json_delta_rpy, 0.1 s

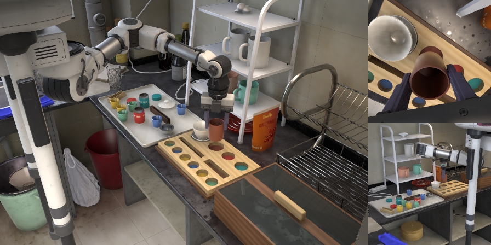R 701 -127 119, 0 0 -100, 72 -69 0, 55. Base. Camera 14 -985 784, 46 72 -51, 84 -54 -1

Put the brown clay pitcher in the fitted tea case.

{"arm": {"position": {"x": 0.5, "y": 0.0, "z": -8.0}, "grip": 0.41}}
